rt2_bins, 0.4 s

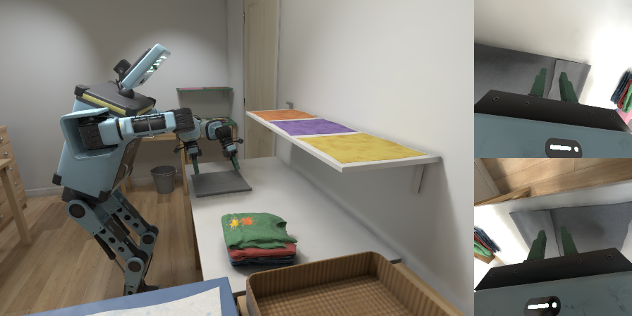R 395 54 69, 19 -41 -89, -19 88 -44, 29. L 610 100 68, 34 -37 -86, 18 -88 45, 26. Base. Camera 572 -1277 598, 3 95 -33, 100 -3 -1

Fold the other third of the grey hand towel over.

0 126 135 128 136 129 126 188 127 135 127 136 129 128 194 128 128 128
